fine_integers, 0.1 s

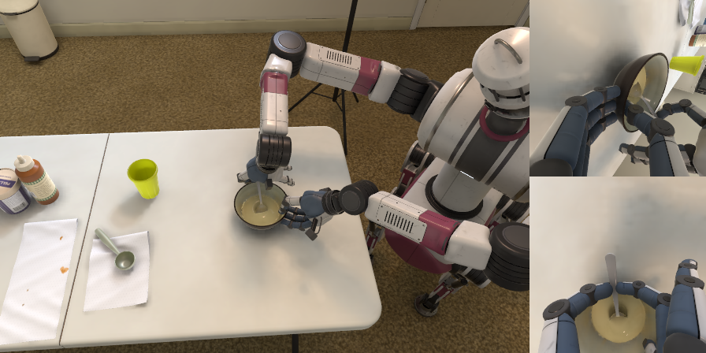R 583 -431 77, -17 -33 -93, -80 59 -6, 3, tips 0 -16 128, 23 91 138, 0 5 131, -23 90 138. L 607 -310 57, 24 -66 -71, 24 -67 70, 2, tips 0 12 145, 23 -5 145, 0 -8 146, -23 -6 146. Camera 1088 12 967, -47 -39 -79, -66 75 2
58350,-43132,7698,12563,-25223,3193,283,0,-1563,12843,2303,9123,13841,0,490,13081,-2303,9028,13822,60662,-31030,5661,23323,4095,1708,206,0,1173,14493,2303,-525,14493,0,-803,14601,-2303,-588,14600

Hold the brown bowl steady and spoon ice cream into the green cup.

58501,-42886,7571,12902,-26013,2736,0,0,-1112,12561,2303,9575,13440,0,39,12745,-2303,8979,13895,60619,-31059,5691,23271,4059,1699,0,0,-151,13932,2303,63,14258,0,368,14033,-2303,-47,14378
